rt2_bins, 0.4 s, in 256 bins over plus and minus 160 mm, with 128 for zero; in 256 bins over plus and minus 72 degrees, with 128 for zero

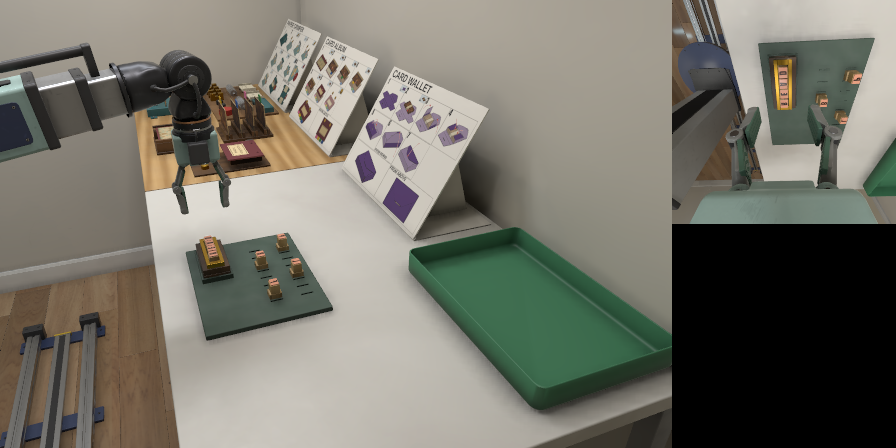R 137 -519 946, 0 0 -100, 0 -100 0, 60. Base. Camera -765 -445 1367, 83 -30 -47, -35 -94 -2

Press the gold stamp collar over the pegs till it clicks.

0 128 128 129 128 128 128 96 128 128 128
